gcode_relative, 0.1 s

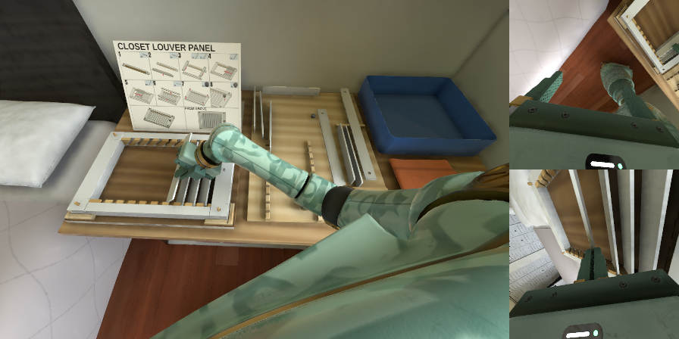R 511 -1 874, 36 62 -69, -35 -60 -72, 4. L 392 413 1248, 0 0 -100, 0 -100 0, 110. Base. Head -28 56. Camera 118 -33 1393, 49 -26 -83, -47 -88 0

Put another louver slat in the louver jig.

T1 G91 G1 X0.0 Y0.0 Z0.0 A0.0 B0.0 C0.0 S0.0
